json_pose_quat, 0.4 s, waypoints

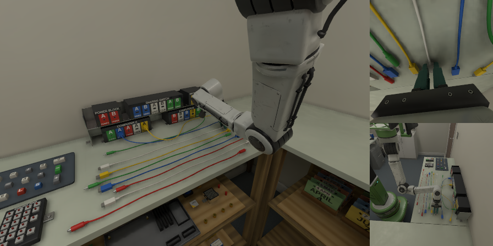R 734 -315 17, -1 -42 -91, 100 -1 0, 15. Base. Camera 167 245 419, 78 -44 -45, -51 -86 -3
{"arm": {"position": [0.734, -0.315, 0.017], "rotation": [0.151, 0.694, 0.687, -0.153], "gripper": 0.015}, "base": [0.000, 0.000, 0.000]}

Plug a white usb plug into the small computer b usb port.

{"arm": {"position": [0.738, -0.311, 0.047], "rotation": [0.154, 0.677, 0.704, -0.150], "gripper": 0.000}}
